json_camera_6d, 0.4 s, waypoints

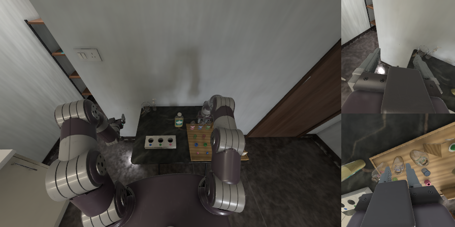R 264 67 961, 3 53 85, 98 13 -11, 42. L -377 33 777, -33 -43 84, 94 -27 23, 94. Base. Head -6 49. Camera 890, 0 -66 -75
{"right": {"position": [0.264, 0.067, 0.961], "rotation": [0.173, -0.837, 0.519, 0.985, 0.133, -0.113], "gripper": 0.042}, "left": {"position": [-0.377, 0.033, 0.777], "rotation": [-0.125, -0.864, -0.487, 0.936, -0.266, 0.231], "gripper": 0.094}, "base": [0.000, 0.000, 0.000], "head": [-0.099, 0.850]}

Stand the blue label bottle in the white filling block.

{"right": {"position": [0.264, 0.067, 0.961], "rotation": [0.171, -0.836, 0.522, 0.985, 0.131, -0.112], "gripper": 0.000}, "left": {"position": [-0.378, 0.033, 0.777], "rotation": [-0.129, -0.866, -0.484, 0.934, -0.271, 0.235], "gripper": 0.094}, "base": [0.000, 0.000, 0.001], "head": [-0.090, 0.848]}
